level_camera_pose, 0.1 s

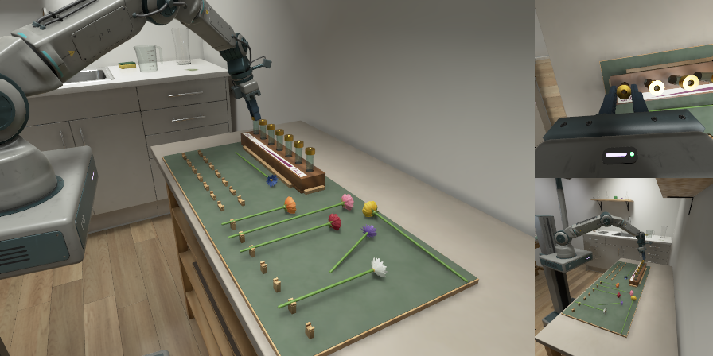R -47 335 1153, 26 96 10, 38 0 -92, 25. Base. Camera 1273, -1 44 90, 100 2 0
R488584538526596510538500408025 B500500500

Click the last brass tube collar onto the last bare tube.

R488584538526596510538500408041
